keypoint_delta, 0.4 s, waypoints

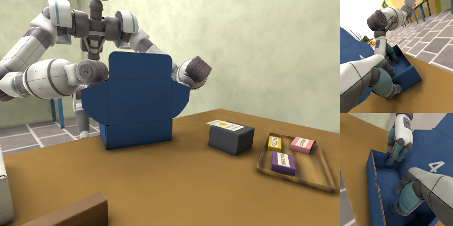R -149 252 679, 1 100 -1, 97 -1 -25, 18, tips 22 31 154, 23 83 155, 9 55 93. L -19 218 745, -9 99 -6, 89 11 44, 0, tips 22 -45 152, 27 -68 153, 9 -57 78. Base. Camera 276, 1 24 97, 100 -4 0

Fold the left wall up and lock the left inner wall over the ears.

R496516501493499503510499498t499491501i500501500m500500500 L499508498502501503502501502t502475490i502520491m500501501 B500500500
